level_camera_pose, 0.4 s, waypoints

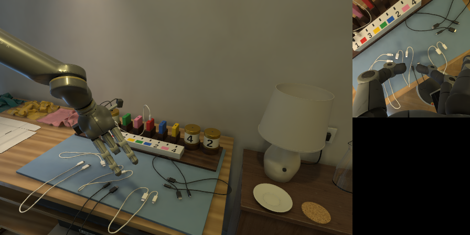R -205 436 637, 25 91 32, 56 13 -82, 22, tips 0 -24 158, 30 124 157, 0 21 160, -30 123 159. Base. Camera 627, 2 45 89, 100 -4 0
R449609409525591532556513418022t500500500i500500500m500500500r500500500 B500500500

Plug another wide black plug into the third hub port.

R444626396533586539579497439022r500503498
